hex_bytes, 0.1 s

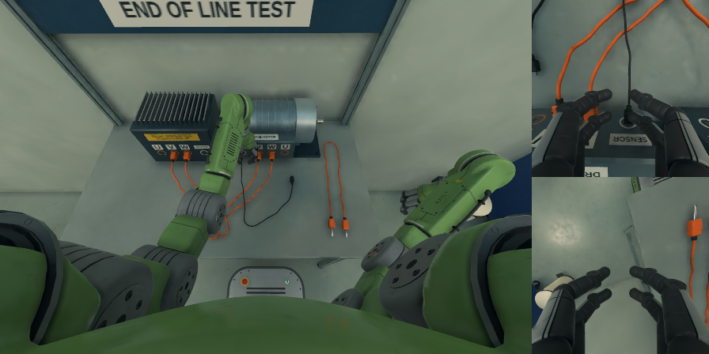R 492 648 238, 0 100 0, -95 0 30, 26, tips 18 -21 146, 18 21 146, -18 21 146, -18 -21 146. L -85 673 460, 0 100 -1, -100 0 -1, 23, tips 19 20 147, 18 -20 147, -18 -20 147, -18 20 147. Base. Head 0 61. Camera 775, 0 87 49, 100 0 0

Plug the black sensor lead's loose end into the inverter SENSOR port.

800800800800800800CAB80080080080080080080080080080080080087A7028067FF7DC801D08800800800800800800800800800800800800800800800800800
